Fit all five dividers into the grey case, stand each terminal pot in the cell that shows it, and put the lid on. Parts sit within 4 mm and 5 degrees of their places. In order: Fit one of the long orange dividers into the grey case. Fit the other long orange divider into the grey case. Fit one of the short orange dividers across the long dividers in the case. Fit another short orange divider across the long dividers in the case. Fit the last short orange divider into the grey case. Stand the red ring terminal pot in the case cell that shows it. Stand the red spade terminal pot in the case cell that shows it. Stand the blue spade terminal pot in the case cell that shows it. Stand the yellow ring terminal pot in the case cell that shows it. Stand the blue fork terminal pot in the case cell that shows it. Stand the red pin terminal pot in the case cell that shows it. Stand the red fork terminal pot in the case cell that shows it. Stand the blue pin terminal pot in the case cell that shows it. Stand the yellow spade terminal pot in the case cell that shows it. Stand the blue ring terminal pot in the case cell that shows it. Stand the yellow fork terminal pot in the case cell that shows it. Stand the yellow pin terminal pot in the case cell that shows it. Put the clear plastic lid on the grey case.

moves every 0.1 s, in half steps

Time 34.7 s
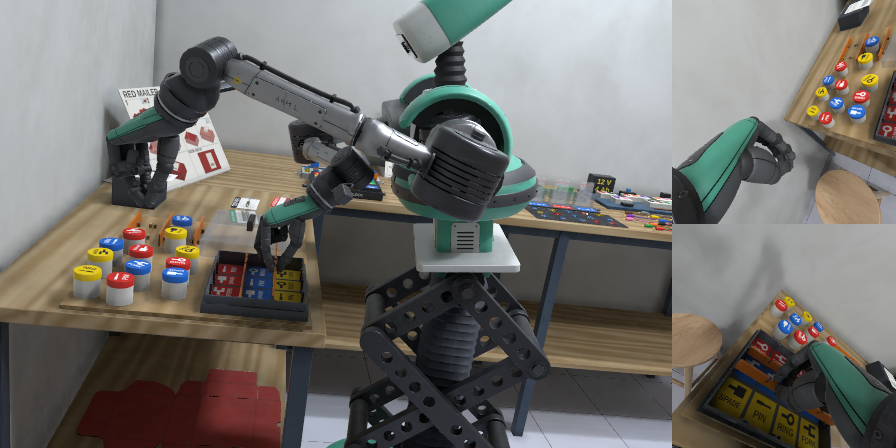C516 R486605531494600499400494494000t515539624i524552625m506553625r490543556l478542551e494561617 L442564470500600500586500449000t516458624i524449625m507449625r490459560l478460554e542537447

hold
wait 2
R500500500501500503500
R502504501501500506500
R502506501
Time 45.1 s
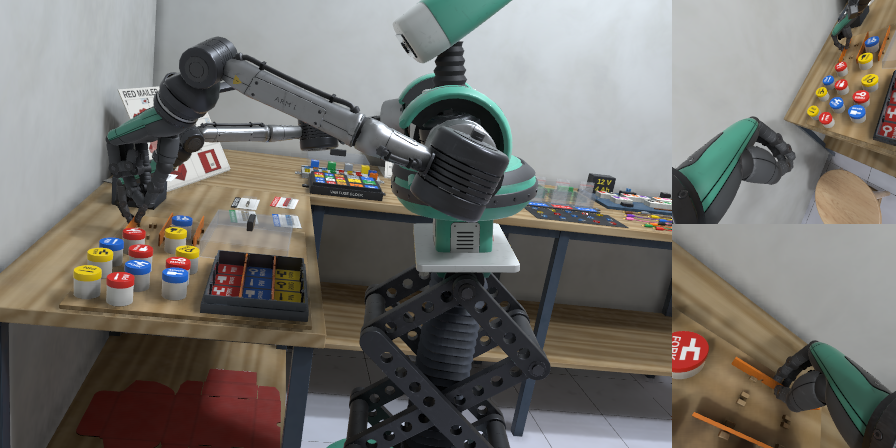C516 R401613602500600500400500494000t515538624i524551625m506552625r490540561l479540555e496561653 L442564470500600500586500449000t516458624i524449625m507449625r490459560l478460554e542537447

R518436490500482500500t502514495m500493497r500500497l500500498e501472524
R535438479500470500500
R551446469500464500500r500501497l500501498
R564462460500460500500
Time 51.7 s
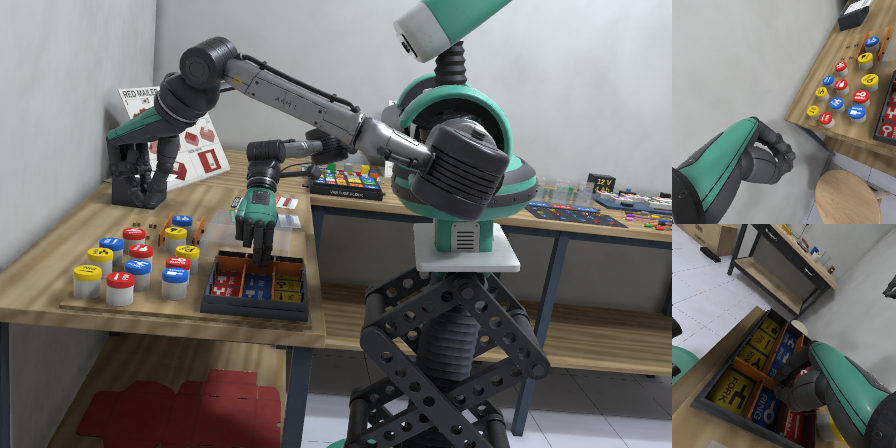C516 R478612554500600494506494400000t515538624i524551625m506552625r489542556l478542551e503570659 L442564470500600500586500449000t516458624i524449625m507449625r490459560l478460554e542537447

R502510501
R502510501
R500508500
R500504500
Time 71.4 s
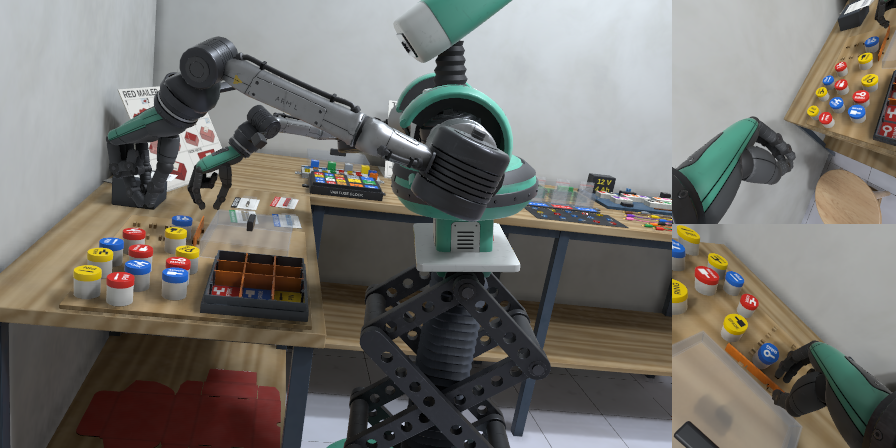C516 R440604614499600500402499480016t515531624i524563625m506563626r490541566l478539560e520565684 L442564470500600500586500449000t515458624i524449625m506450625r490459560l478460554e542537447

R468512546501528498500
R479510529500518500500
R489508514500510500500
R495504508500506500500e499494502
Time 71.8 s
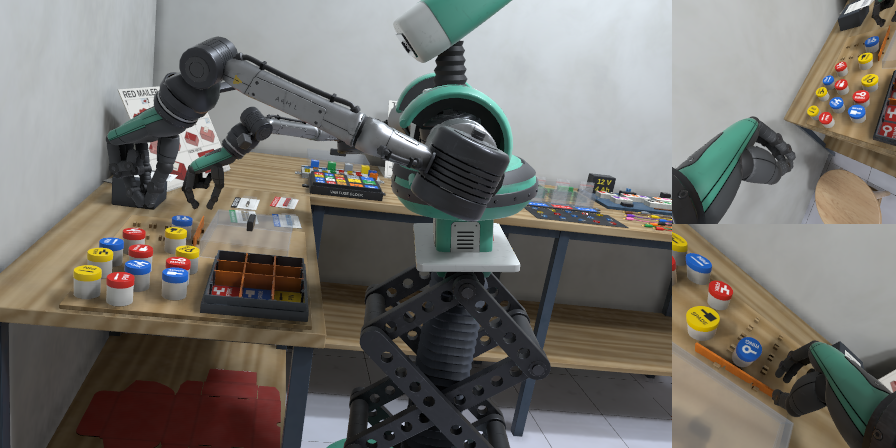C516 R436607620500600499400500492016t515531624i524563625m506563626r490541566l478539560e520566684 L442564470500600500586500449000t515458624i524449625m506450625r490459560l478460554e542537447

R498502503
hold
hold
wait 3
R501510498t500502500m500499500
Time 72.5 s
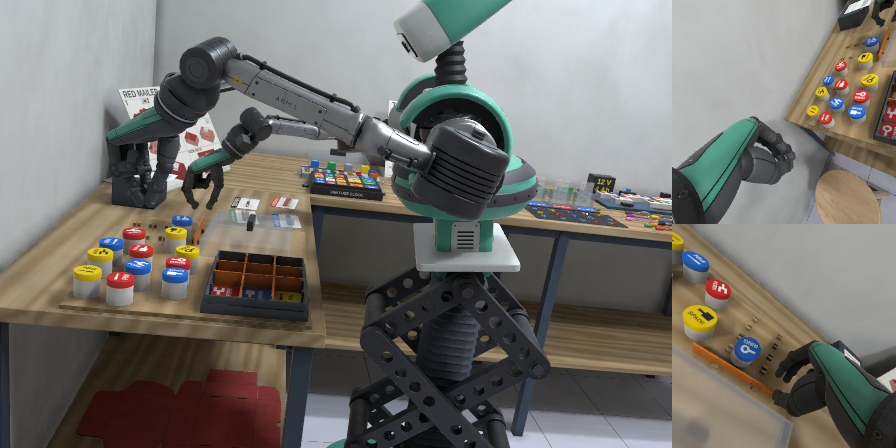C516 R436607620500600499400500493016t515531624i524563625m506563626r490541566l478539560e520565684 L442564470500600500586500449000t515458624i524449625m506450625r490459560l478460554e542537447

R499520497t501506498i499498499m500496498r500500499l500500499
R499530497t500501500i499500500m500499500l501500500
R500534500t500505499i500497500m500497499l500500499
R502530501t501509498i500495499m500496499r500500497l501500497
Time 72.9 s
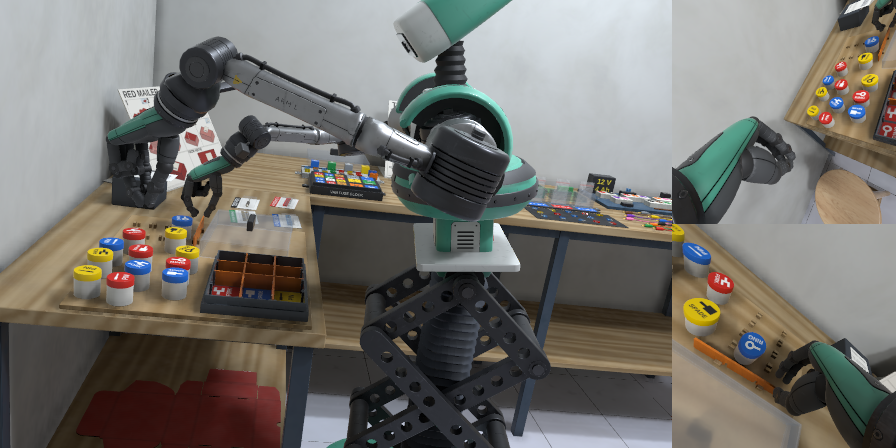C516 R436612620500600499400500493012t515535624i523562625m506560625r490541566l479539559e520567683 L442564470500600500586500449000t515458624i524449625m506450625r490459560l478460554e542537447

R500522500t501512496i499494498m500494497
R500512500t500495501i500501501m500502501r500500501l500500501
Rt499491503l500500502
Rt499490503m500505502
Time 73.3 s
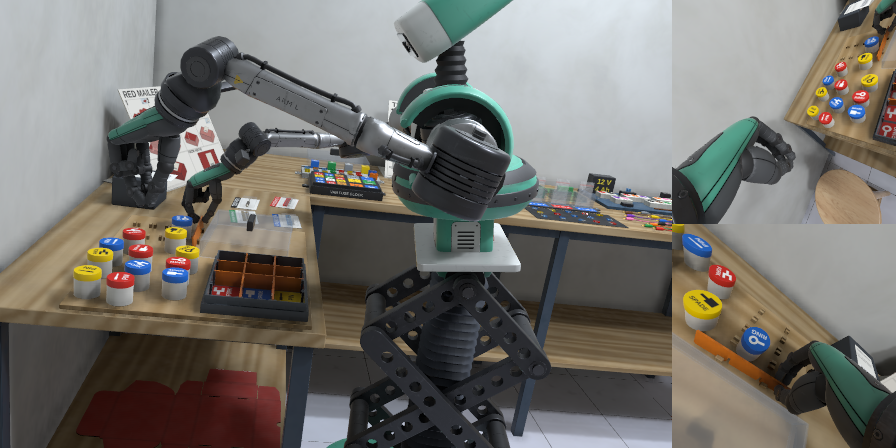C516 R436615620500600499400500493009t515536624i523560625m506559625r490540565l479539559e521568683 L442564470500600500586500449000t515458624i524449625m506450625r490459560l478460554e542537447

Rt500496501m500502501l500500501
Rt500499500
hold
Rt500501500
hold
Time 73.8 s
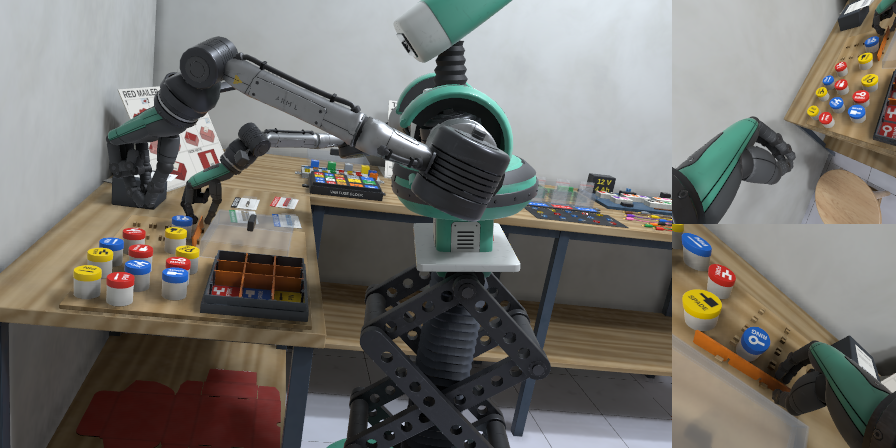C516 R436615620500600499400500493014t515532625i523561626m506561626r490541566l479539559e521568683 L442564470500600500586500449000t515458624i524449625m506450625r490459560l478460554e542537447

Rt500506500i500494500m500494500
Rt500506500
Rt500506500i500493500m500494500
Rt500506499i500494499m500494499
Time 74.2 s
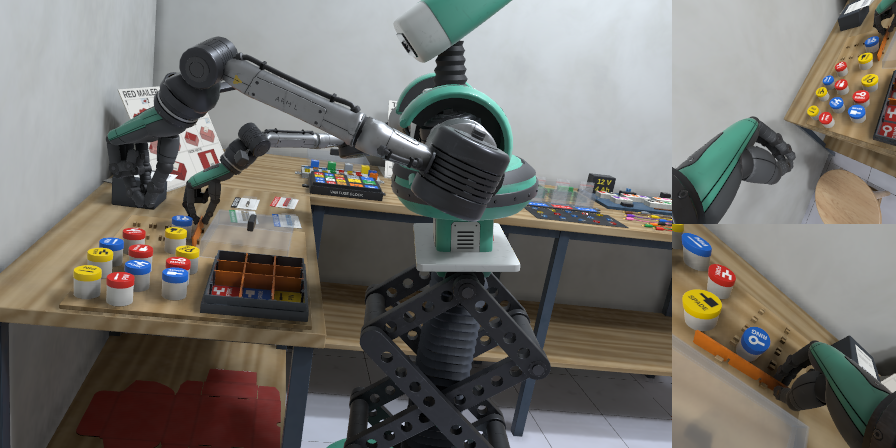C516 R436616620500600499400500493003t515538625i524555626m506556626r490541566l479539559e521568683 L442564470500600500586500449000t515458624i524449625m506450625r490459560l478460554e542537447

R500490500t500503499i500497499m500499499
R500472500t501507497i499497498m500498498r500500499l500500499
R500450500t501512496i498495498m500496498r500500497l501500497
R502430501t502515494i498493497m499494497
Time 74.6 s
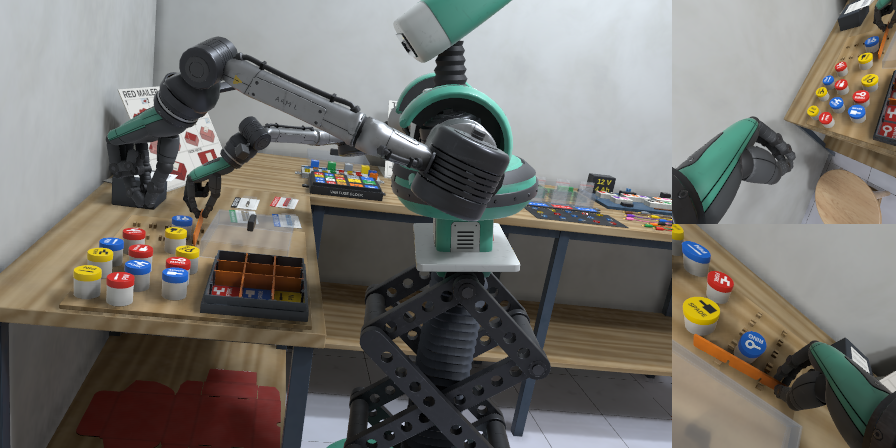C516 R436610620500600499400500493000t515540624i524554625m507554625r490541565l479539558e520566683 L442564470500600500586500449000t515458624i524449625m506450625r490459560l478460554e542537447

R502426497500498500500t502513495r500500497l501501497
R505442489500494500500i499492497m499493497r500500497l501500497
R509460470500486500500m500494497l500500498
R515476448500474500500r499500497l500500498e482490491
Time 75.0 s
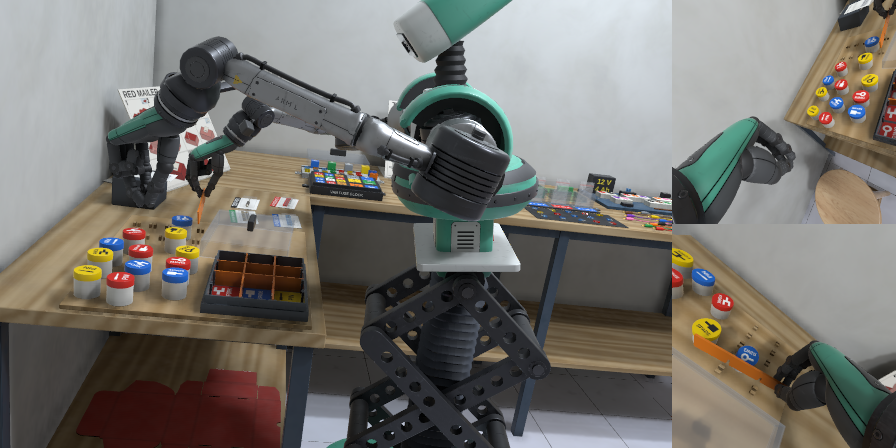C516 R437598617500600500401500488000t515540624i524553625m506554625r491540561l479539555e518563683 L442564470500600500586500449000t515458624i524449625m506450625r490459560l478460554e542537447

R521484430498466499500
R525490421498462499500r500501497l500501498
R526492419500462500500
R524494418500462500500
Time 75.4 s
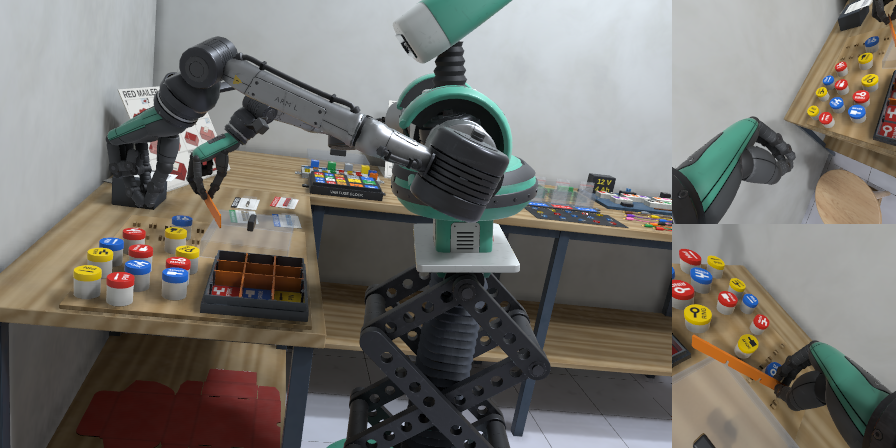C516 R441596602500600499407500463000t515540624i524553625m506553625r490541558l479540553e513563679 L442564470500600500586500449000t515458624i524449625m506450625r490459560l478460554e542538447

R524496418500462500500r499501498l500501499
R526496419500462500500
R526498419500462500500
R526498419498462499500e473498461
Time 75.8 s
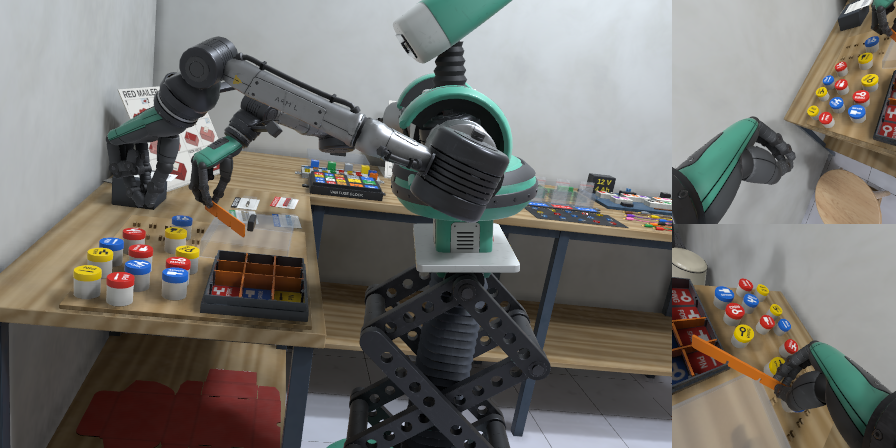C516 R446595585500600500421500439000t515540624i524553625m506553625r490542556l478541551e507564672 L442564470500600500586500449000t515458624i524449625m506450625r490459560l478460554e542538447

R526498419498464499500
R526498419500464500500
R526500419500462500500
R524500418499462502500
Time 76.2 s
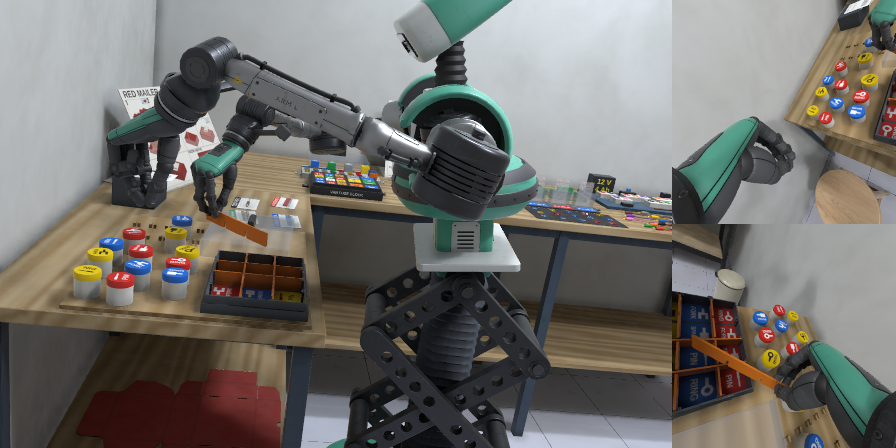C516 R452595568501600500440501420000t515540624i524553625m506553625r490542556l478541551e501564662 L442564470500600500586500449000t515458624i524449625m506450625r490459560l478460554e542537447

R526500419497462501500
R526502419498462499500
R525502421500462500500
R526502419500462500500
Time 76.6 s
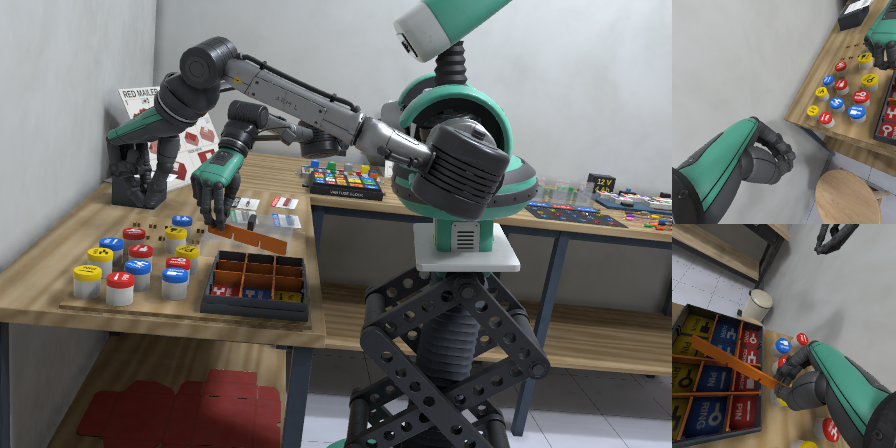C516 R457595551501600500465500406000t515540624i524553625m506553625r490542556l478541551e497565649 L442564470500600500586500449000t515458624i524449625m506450625r490459560l478460554e542537447

R526504419500462500500
R526506419500464500500
R524508425499466502500e490494430
R521510430497468501500e494494435
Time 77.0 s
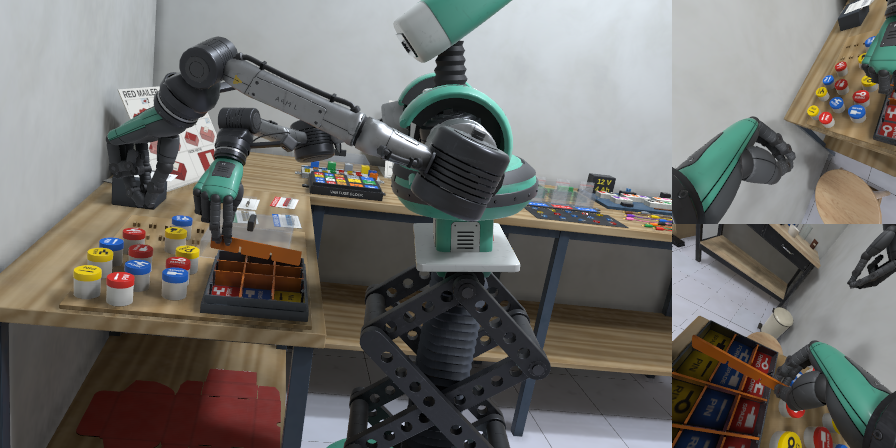C516 R462597534501600501491501400000t515540624i524553625m506553625r490542556l478541551e494564633 L442564470500600500586500449000t515458624i524449625m506450625r490459560l478460554e542537447

R516512446497474501500e497494446
R512512467500482500500e498492466
R506508483500490500500e498490484
R504504491500494500500e497490493
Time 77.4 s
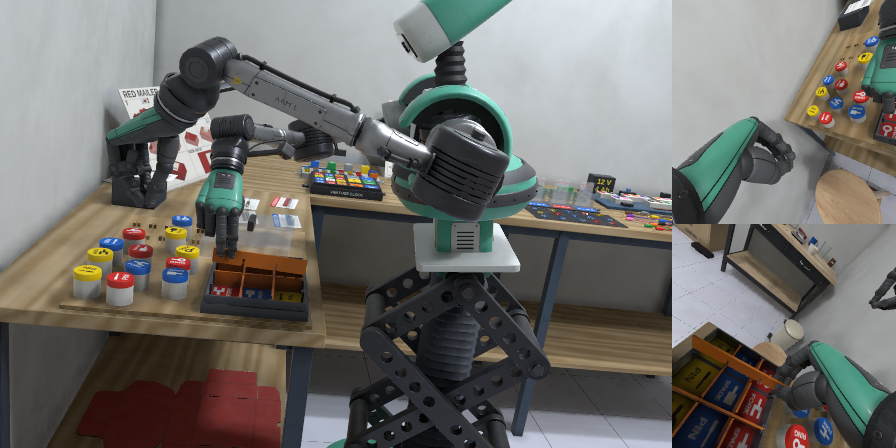C516 R465599525501600501505501400000t515540624i524553625m506553625r490542556l478541551e493562625 L442564470500600500586500449000t515458624i524449625m506450625r490459560l478460554e542537447

Re498492499
R500500500
hold
hold
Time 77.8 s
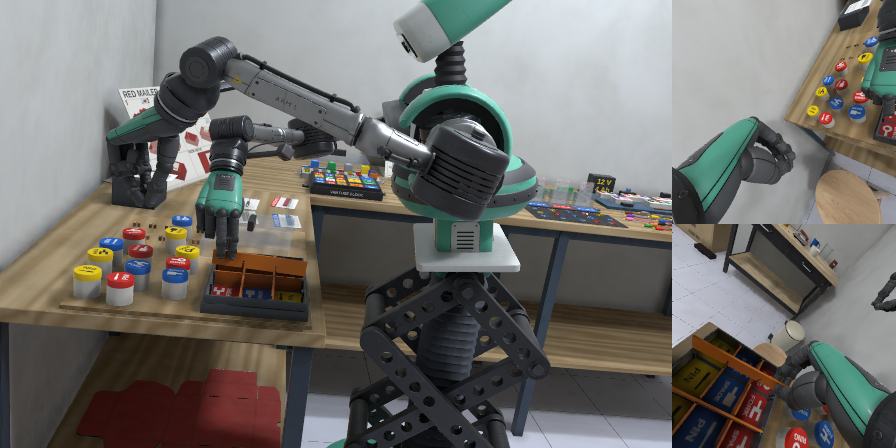C516 R465599525501600501507501400000t515540624i524553625m506553625r490542556l478541551e493561625 L442564470500600500586500449000t515458624i524449625m506450625r490459560l478460554e542537447

hold
hold
R500500500496500500500e500498507
R500502500492502497500e499498513
R499502502492502495500
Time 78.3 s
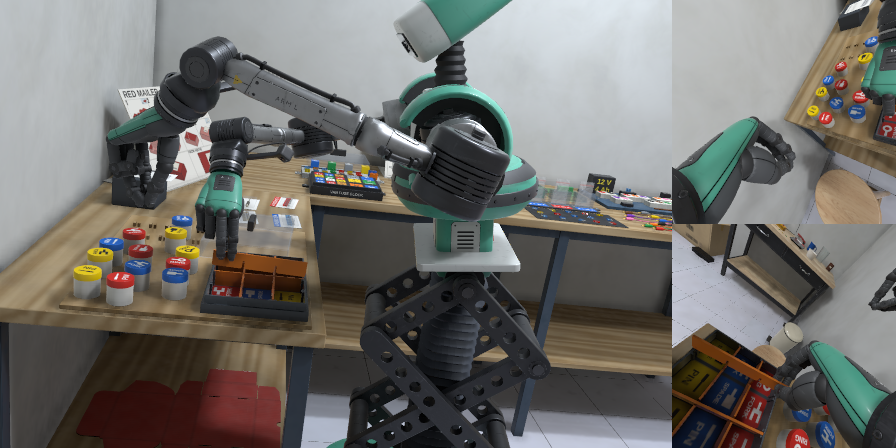C516 R465600525502600497506497400000t515540624i524553625m506553625r490542556l478541551e493561626 L442564470500600500586500449000t515458624i524449625m506450625r490459560l478460554e542537447

R498504503492502495500e499504516
R499504502489502495500
R499506502491502496500
R501514503492502497500
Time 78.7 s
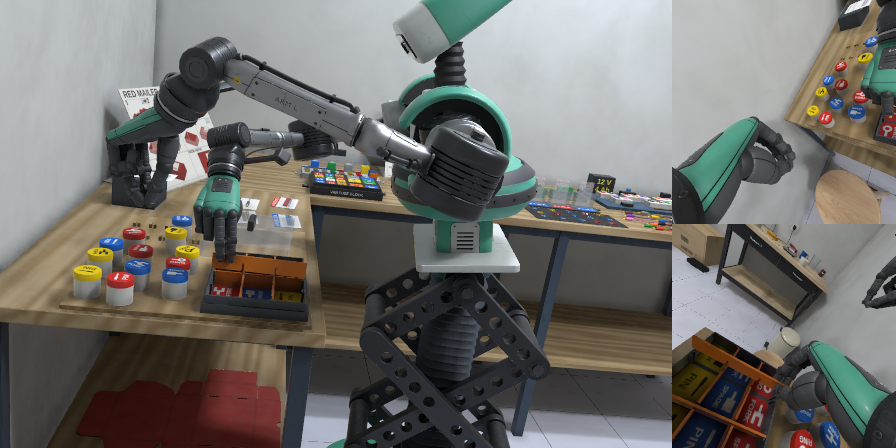C516 R464601525505599491504490401000t515540624i524553625m506553625r490542556l478541551e493563629 L442564470500600500586500449000t515458624i524449625m506450625r490459560l478460554e542538447

R500522500
R500524500498500499500
R500518500
R500512500
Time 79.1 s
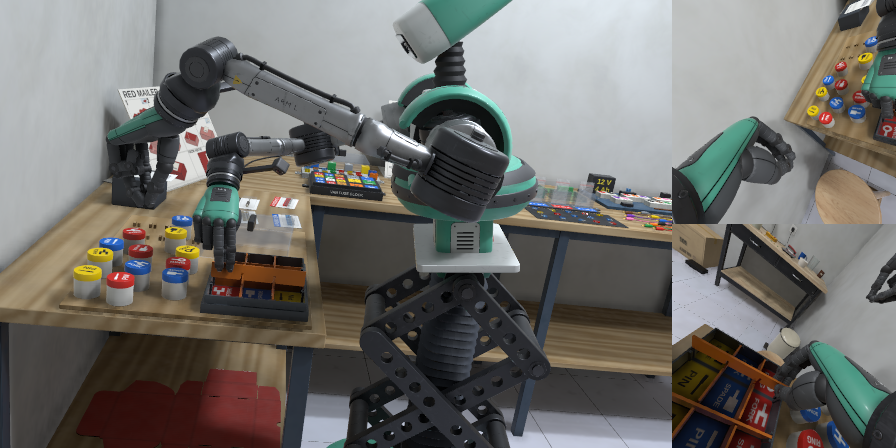C516 R464605525506599489504489401000t515540624i524553625m506553625r490542556l478541551e494566629 L442564470500600500586500449000t515458624i524449625m506450625r490459560l478460554e542538447

hold
R502502501
hold
hold
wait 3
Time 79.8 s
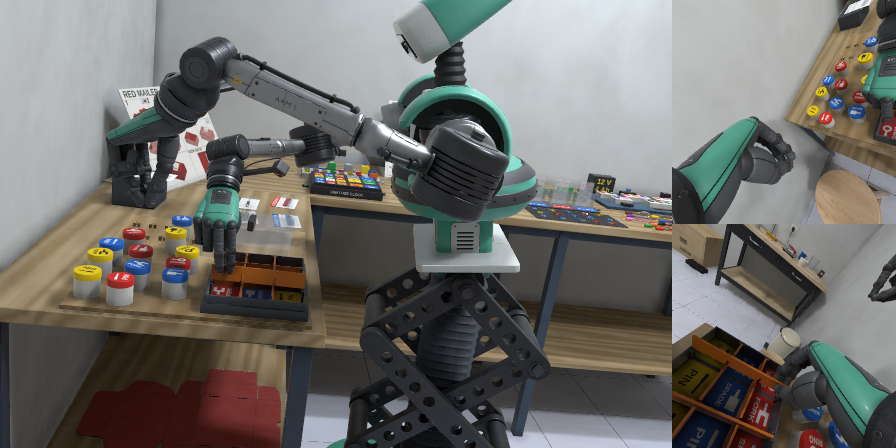C516 R465606525506599489504489401000t515540624i524553625m506553625r490542556l478541551e494566629 L442564470500600500586500449000t515458624i524449625m506450625r490459560l478460554e542538447

R500500500503502502500t502514495i497492497m499495498r500501499l500501499
R500502500
hold
R502504501501500503500
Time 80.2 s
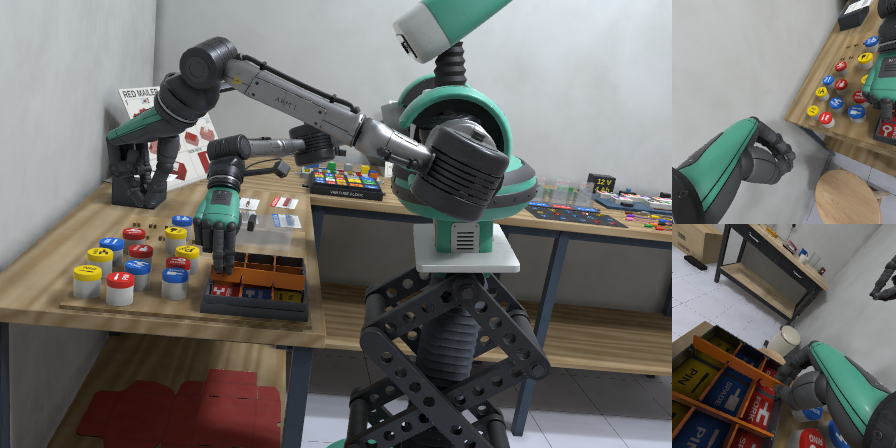C516 R464607525505599491503490401000t515540624i523553625m506554625r490543556l478542551e494566629 L442564470500600500586500449000t515458624i524449625m506450625r490459560l478460554e542538447

R502504501
R502504501
R503504499
R503506499
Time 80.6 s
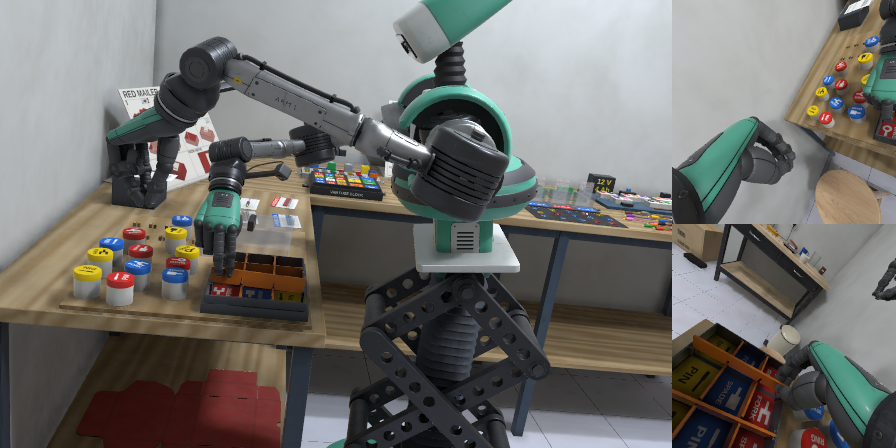C516 R465608525504600491503491400000t515540624i523553625m506554625r490543555l478542551e494566629 L442564470500600500586500449000t515458624i524449625m506450625r490459560l478460554e542538447

R500506500499500497500
R499508502500500496500
R497508501500500496500
R497506501
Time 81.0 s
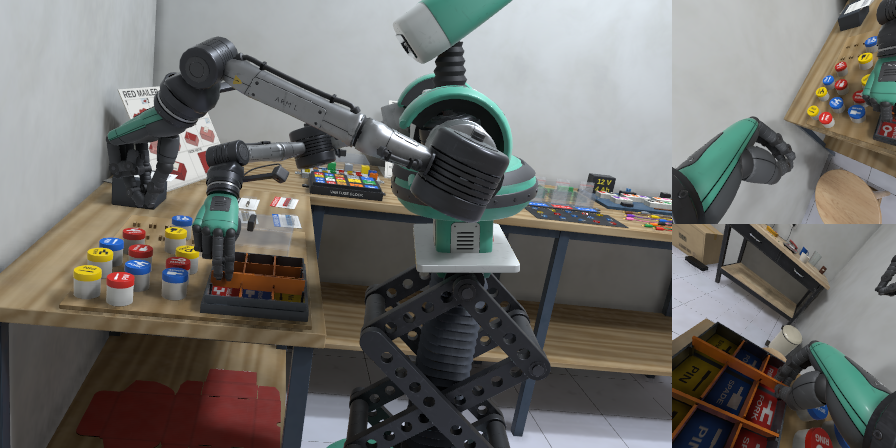C516 R465609525506599491503491400000t515540624i523553625m506554625r490543555l478542551e494567629 L442564470500600500586500449000t515458624i524449625m506450625r490459560l478460554e542538447

hold
R500500500
hold
hold
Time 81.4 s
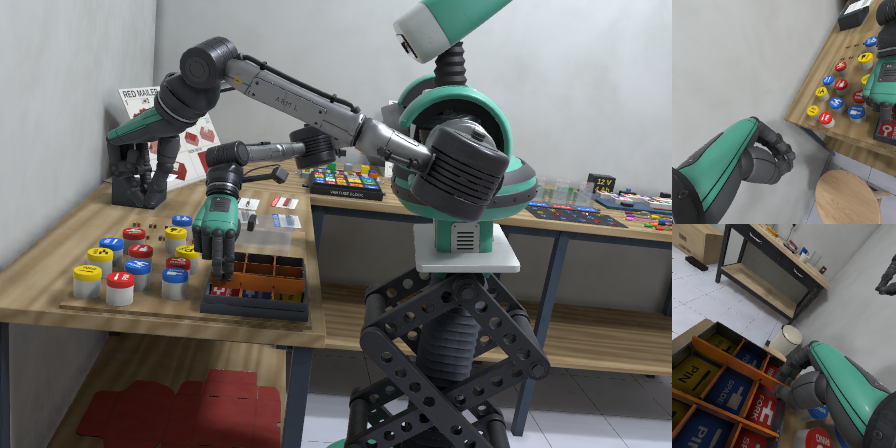C516 R465610525506599491503491400000t515540624i523553625m506554625r490543555l478542551e495567628 L442564470500600500586500449000t515458624i524449625m506450625r490459560l478460554e542538447

hold
R500502500i499493497m500494497
R500506500
R502510501
R502512501
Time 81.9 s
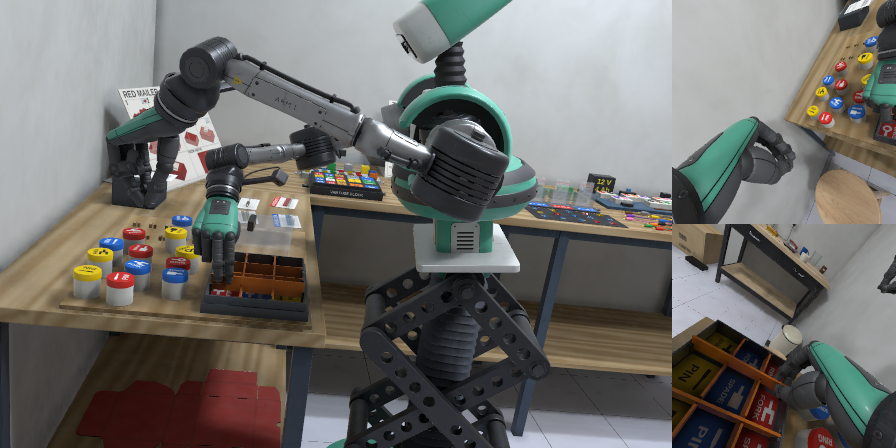C516 R465611525506599491503491400000t515540624i523553625m506554625r490543555l478542551e495568628 L442564470500600500586500449000t515458624i524449625m506450625r490459560l478460554e542538447

R502512501
R500512500
R500512500
R500512500
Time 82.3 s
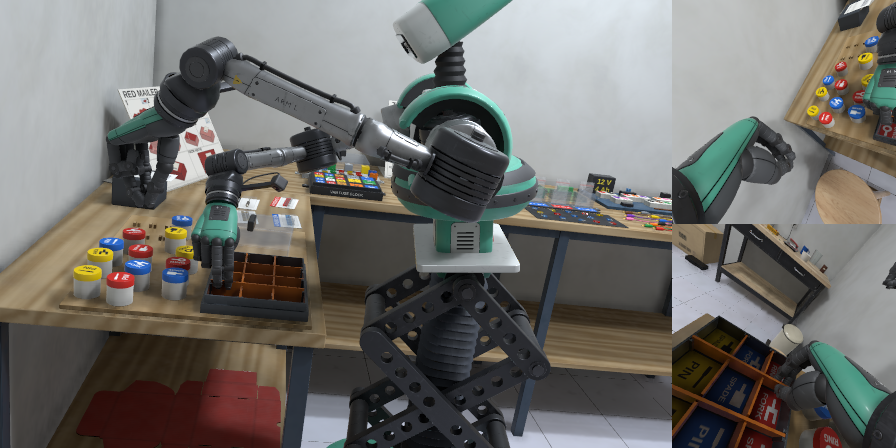C516 R465614525506599491503491400000t515540624i523553625m506554625r490543555l478542551e495569628 L442564470500600500586500449000t515458624i524449625m506450625r490459560l478460554e542538447

R502508501
R502504501
R500502500
hold
hold
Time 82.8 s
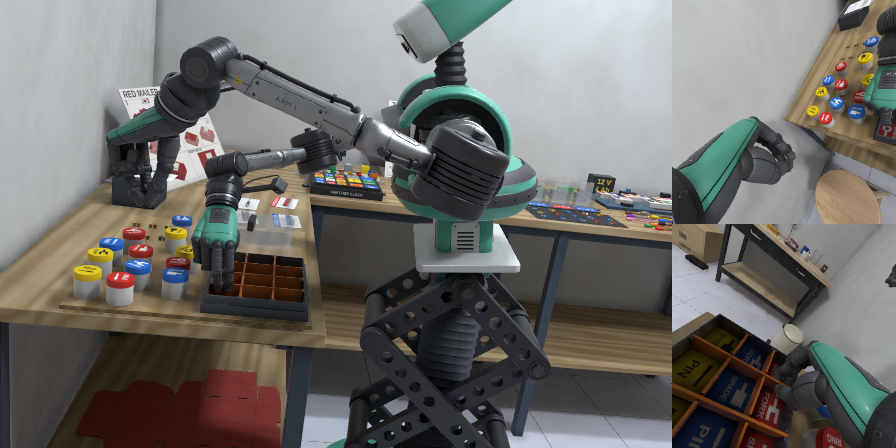C516 R465615525506599491503491400000t515540624i523553625m506554625r490543555l478542551e496569628 L442564470500600500586500449000t515458624i524449625m506450625r490459560l478460554e542538447

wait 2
Li499501500
Lt500505501i501491502m499505495
Lt500522504i501474504m499512480r500500501l501500501
Lt499536503i497460502m499512464r500500502l500500502
Lt500544499i492457497m501503461l501502503
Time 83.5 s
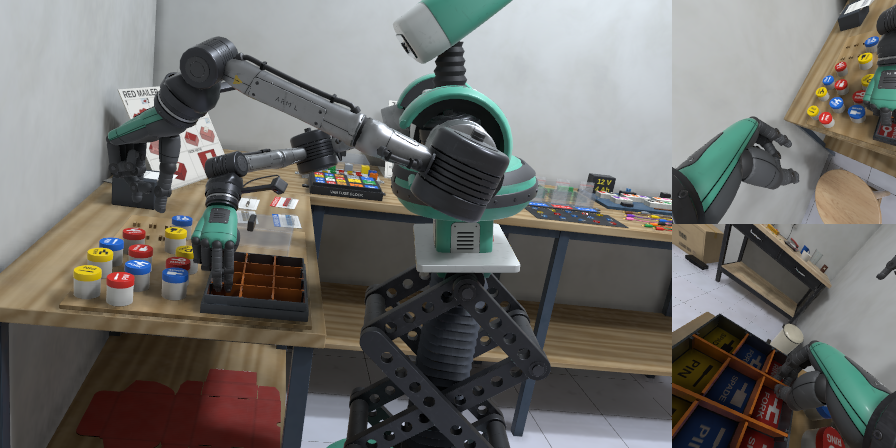C516 R465615525506599491503491400000t515540624i523553625m506554625r490543555l478542551e496569628 L442564470500600500586500449030t515484628i523417629m505463596r490459562l478460556e542538447

Li492471495m501495472r500500502l501502503
Lt500521496i494485496m501495486r500500502l501501503
Li497495498r500500502
Lm500499498r500500502
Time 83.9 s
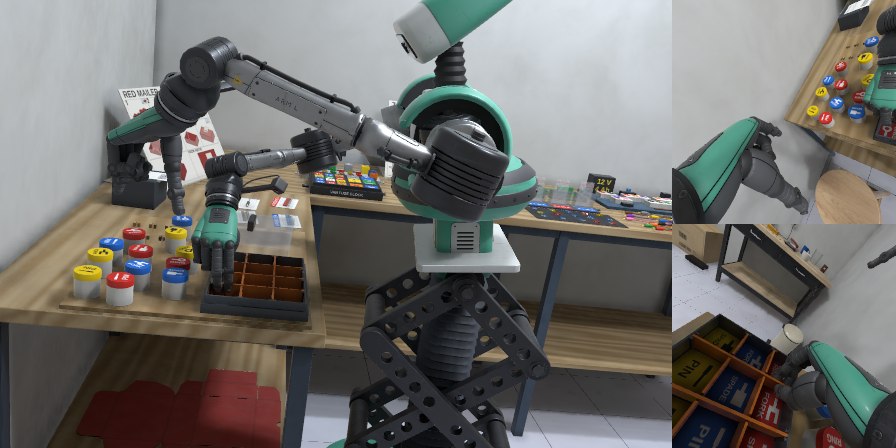C516 R465615525506599491503491400000t515540624i523553625m506554625r490543555l478542551e496569628 L442564470500600500586500449070t515511623i516395624m506457575r490459564l479461559e542538447

Rt501509497i499496498m500496498 Lt500494501i499504501r500501502l500500501
Rt500502500i500499500m500499500 Lt500488501i500510501
Rt500499500i500501500m500501500 L500498500t500485501i500514501
Rt500499500i500501500m500501500 Lt500488500i500513500
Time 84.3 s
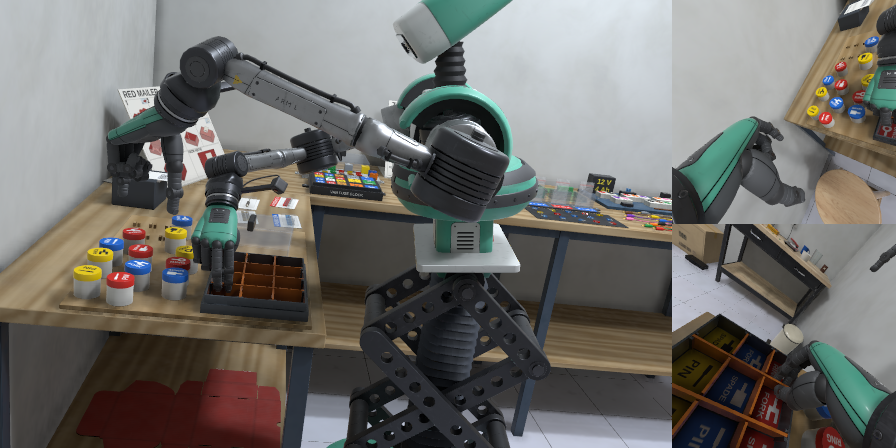C516 R465615525506599491503491400001t515538624i524554625m506555625r490543555l478542551e496569628 L442564470500600500586500449051t515498625i515408625m506457574r490460566l479461560e542538447

Rt500498500i500502500m500502500 Lt500489500i500512500
Rt500498500i500503500m500503500 Lt500495500i500505500l500499499
Rt500494500i500507500m500506500r500499502l500499501 Lt500499500l500499500
Rm500506500r500498506l501497503 Lt500499500i500502500
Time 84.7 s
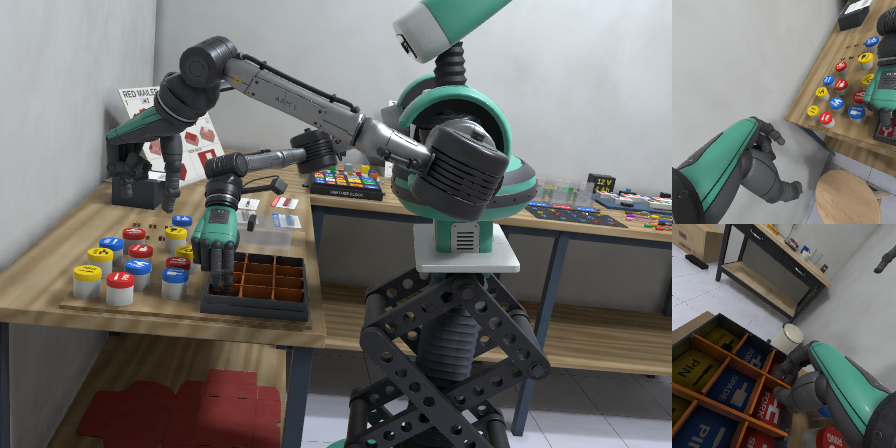C516 R465615525506599491503491400010t515535624i524559625m506559625r490542557l478542551e496570628 L442564470500600500586500449041t515492625i515415625m506457574r490460566l479461559e542538447

Ri500505500r500499504l500498504 Lt500493500i500508500m500500499r500500499l500500499
Rr500499503l501499506 Lt500498500i500502500m501500500r499500500l500501500
Rr500499505l501499505 Lt500497500i500504500m501500500r499500500
Lt500501500i500498500m500500501r500500501l500500501
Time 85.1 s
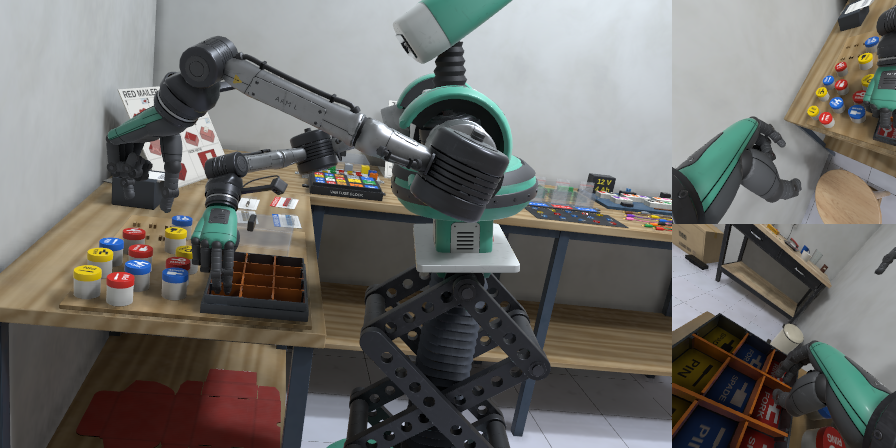C516 R465615525506599491503491400015t515532624i524562625m506562625r490540563l479539558e496569628 L442564470500600500586500449035t515488625i515420625m507457574r489460566l478461559e542538447

Rt500499500r500500504l500500502
hold
Rl500500501 L500498500
Rr500500501
hold
L502498501
R502494501
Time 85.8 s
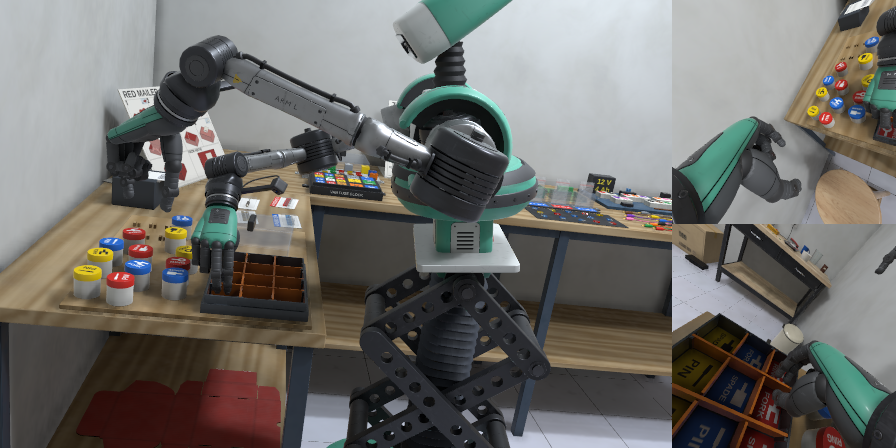C516 R465615525506599491503491400016t515531624i524562625m506562625r490540566l478539559e496569628 L442564470500600500586500449036t515488625i515418625m506456575r490460566l478461560e542538447

R502478501 L500496500
R499454502500502500500 L500498504
R501426503500506500500 L500506522
R502406511500512500500 L501514543500502500500
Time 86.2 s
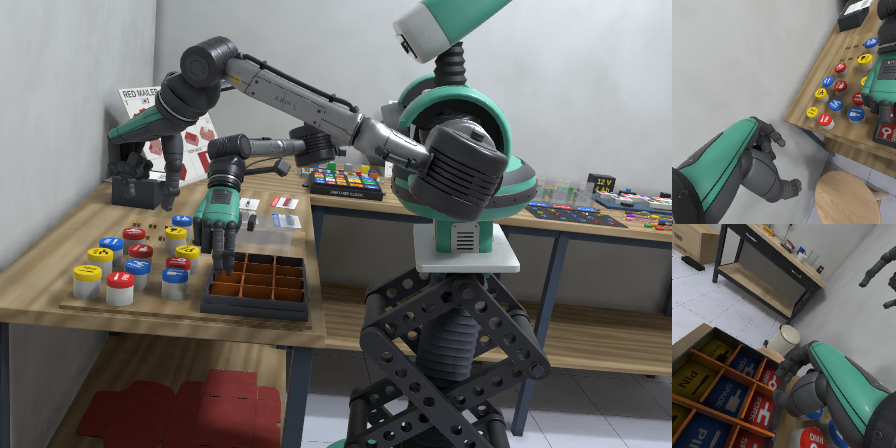C516 R465604525506599491500491400016t515531624i524562625m506562625r490540566l478539559e494566629 L442564473500600500586500449036t515488625i515418625m506456575r490460566l478461560e542538447

R504400531502518501500e486452541 L499518568500506500500
R504404550502522501500e491450558 L498522589500508500500
R505416570502524501500 L497526598500508500500
R506426583502526501500 L497528600500508500500
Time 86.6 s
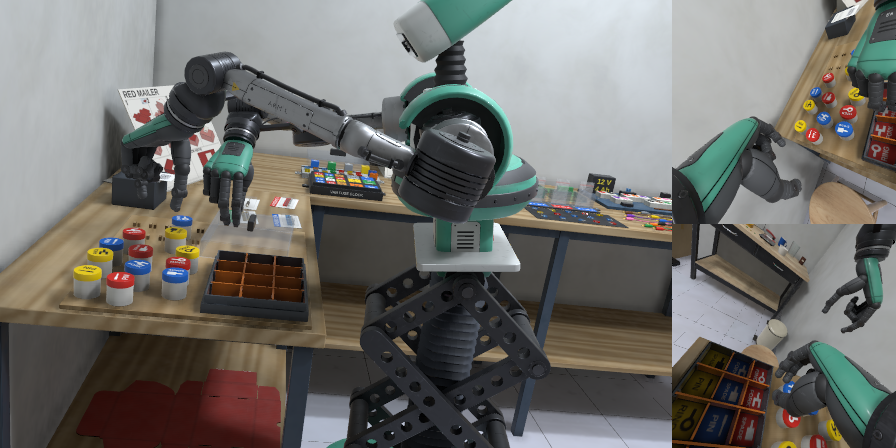C516 R466585537503600491484491402016t515531624i524562625m506562625r490540566l478539559e492557641 L442569491500600500583500445036t515488625i515418625m506456575r490460566l478461560e539539448

R507438593503526499500 L498534599500508500500
R508446598503524499500 L498536599502508501500
R508454602503524499500 L498540596502508501500e460510510
R508460605503524499500 L497544593501508498500
